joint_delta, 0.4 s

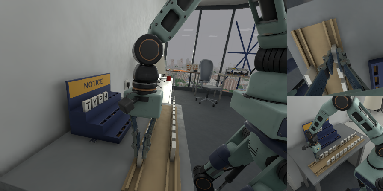R joints -33 40 -6 106 8 35 -68, 451 229 50, -1 1 -100, 100 -2 -1, 11. Torso joints 373. Base. Camera 392 544 312, 18 -94 -28, -98 -21 6

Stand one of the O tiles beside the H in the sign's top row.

R498426493494482580512489 B500500500
